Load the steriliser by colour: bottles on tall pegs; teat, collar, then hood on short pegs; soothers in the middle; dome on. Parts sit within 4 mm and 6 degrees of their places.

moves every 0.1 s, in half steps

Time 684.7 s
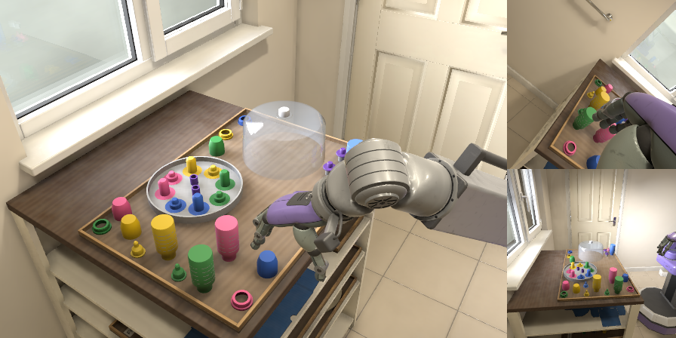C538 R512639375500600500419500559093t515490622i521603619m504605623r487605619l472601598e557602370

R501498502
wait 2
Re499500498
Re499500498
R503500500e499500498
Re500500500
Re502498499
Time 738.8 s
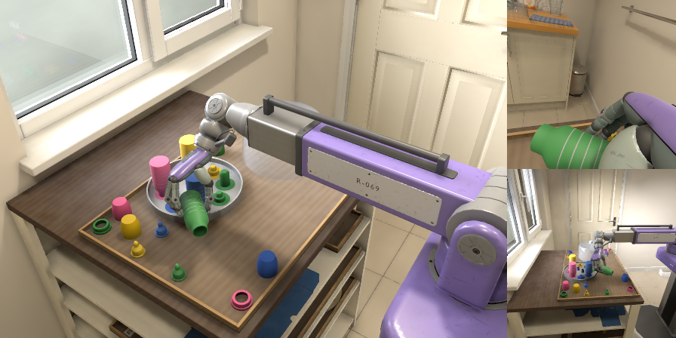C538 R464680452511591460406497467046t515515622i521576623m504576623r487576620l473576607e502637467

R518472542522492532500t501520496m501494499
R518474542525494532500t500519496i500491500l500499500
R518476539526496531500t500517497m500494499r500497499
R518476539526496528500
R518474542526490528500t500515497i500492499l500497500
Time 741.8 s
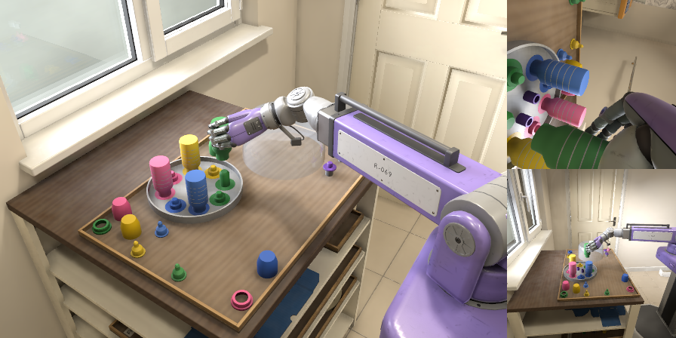C538 R479670506437548561431502428045t515515622i521576623m503575623r488575620l473573607e542641475

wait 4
R500500500
Rt497515497i500493500m501495499l500498500
hold
hold
Rt497514497
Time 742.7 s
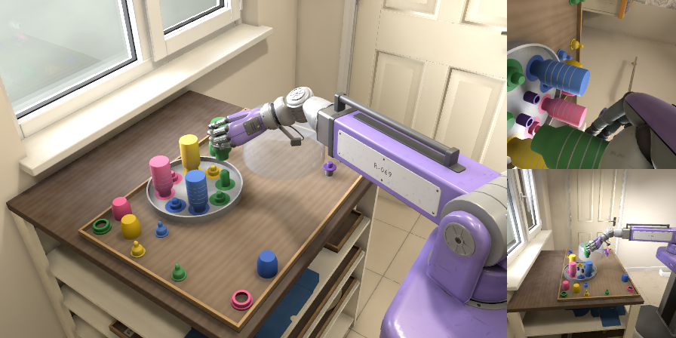C538 R479671506437548561431502428045t515515622i521576623m504576623r488575620l473574607e542641475

Rt497512498i500494499
R500504500t497509498i500495499m500496499
R501514499t498508498i500496499
R501532499501500499500t498510498i500495500
R503552500t499515497i500493500m500495499
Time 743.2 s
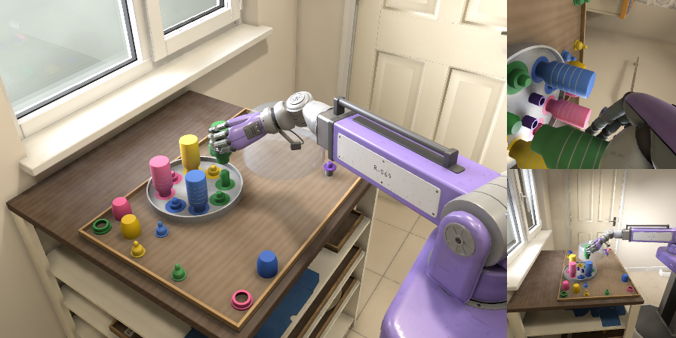C538 R479675506438548561431502428046t514515622i521576623m504575623r488575620l473574607e542643475

R503560500501502499500t499517496
R503554500t499516497
R501546499t499513497i500494499
R501544499t498510498i500495499m501496499
R500538500t498508498i500496499
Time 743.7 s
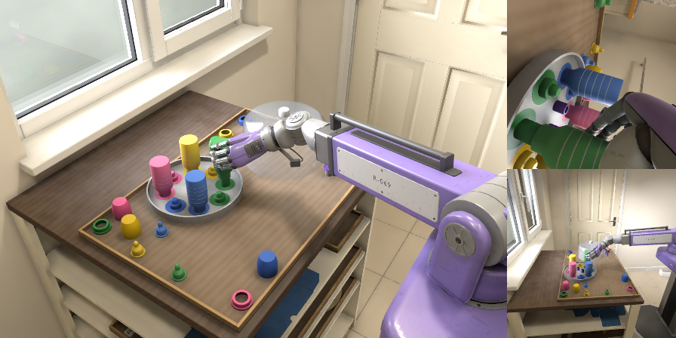C538 R479688506438548562430503428046t515515622i521576623m504576623r488575620l473574607e542653475

R500532500t498510498
R501524501t498514497i500493500m500495499
R503518500t499517497i500492500
R501512499
R501508499t499515497i500493499
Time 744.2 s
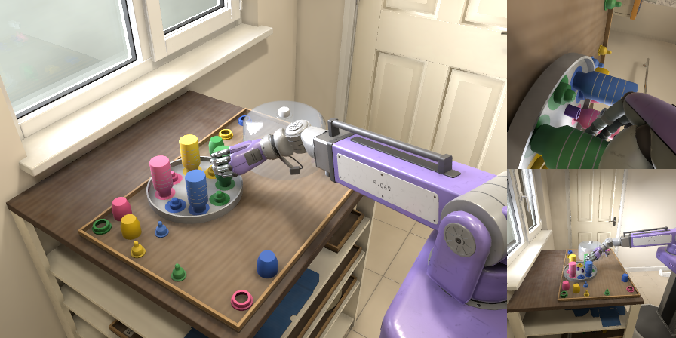C538 R479693506438548562430503428046t515515622i521576623m504575623r488575620l473574607e541658475

R501506499t499508499i500496500m500497500r500499500l500499500
Rt500501500i500501500m501500500r500501500l499500500
Rt500499500m500501500l500501500
Ri500501500r500501500
Rt500499500i500501500m500501500r500501500l501501500
Rt500499500i500501500m500501500r500502500l500502500
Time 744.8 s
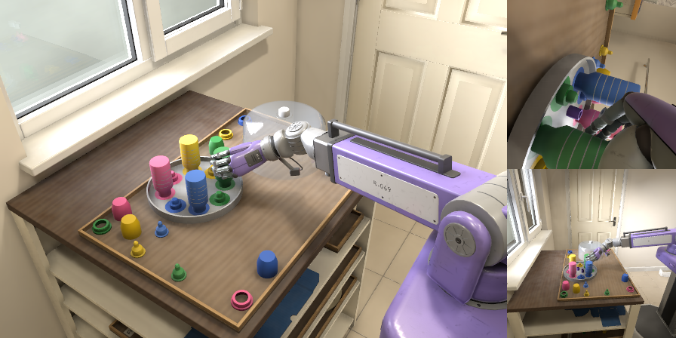C538 R479694506438548562430503428049t515513622i521577623m504577623r487576620l473575607e541659475

Rt500495500i500505500m500505500r500505500l500504500
Rt500493500i500509500m500509500r500510500l500508499
Rt500495500r500509500l500511498
Rt500499500l500509498
hold
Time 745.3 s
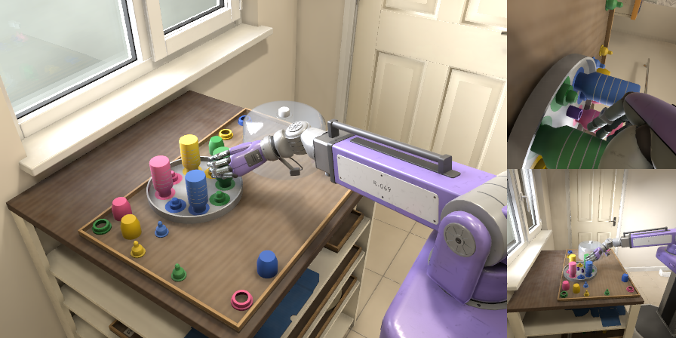C538 R479694506438548562430503428064t515507622i521587623m504586623r487586620l473586605e541659475

hold
R500490500
R500478500
R501456501t500501500
R503434500
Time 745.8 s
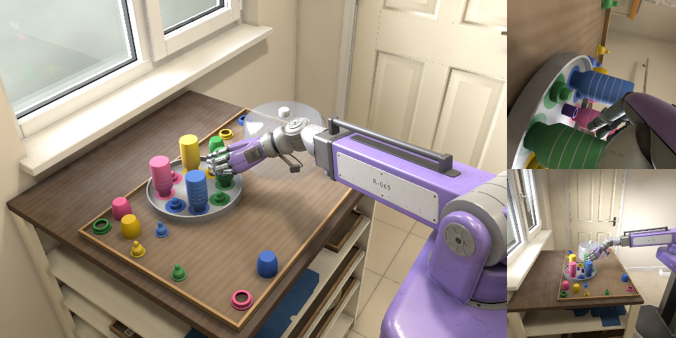C538 R479690506438548562430503428063t515508622i521587623m504586623r487587620l473588605e541656475

R500414497499498499500
R496398493497498497500
R484404485491492492500t500504500i500499500m500496500r500497500l500497501
R470430468483488483500t500507500i500495500m500493500r500494500l500494502
R457456459477482475500t500510500i500492500m500490500r500490500l500491502
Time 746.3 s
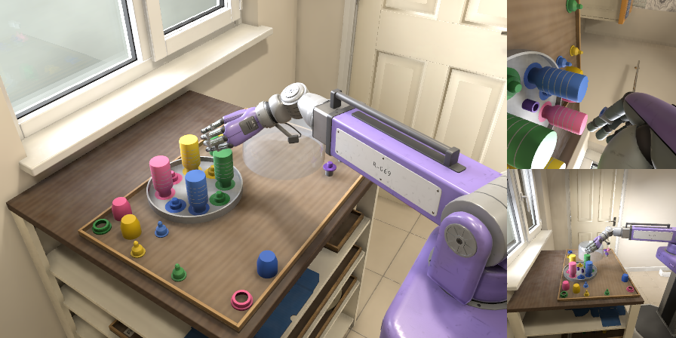C538 R476670503439556556434503425057t515512622i521585623m504583623r487584620l473585605e538637476

R452470454477480472500t500509500i500490500m500489500r500489500l500490502
R451476453475480471500t500507500i500491500m500489500r500489500l500490502
R452482452478480471500i500491500m500494500r500494500l500491501
R451488453479480469500t500504500i500493500m500494500r500494500l500493500
R451492453479480469500t500505500i500493500r500496500l500496500
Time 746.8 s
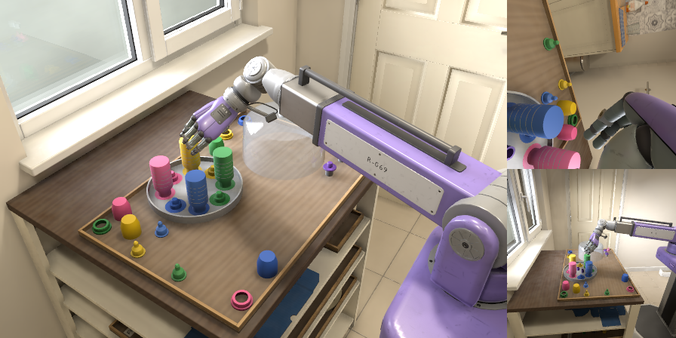C538 R465665490449579534448503415034t515522622i521571623m504570623r487571620l473571608e519624479

R451496453479480469500
R451500453481480468500
R451508453482480466500t500506498i500497499m500499499
R449516452484480465500t500503500i500500499m500500499
R449526452484480465500t500502500i500501500
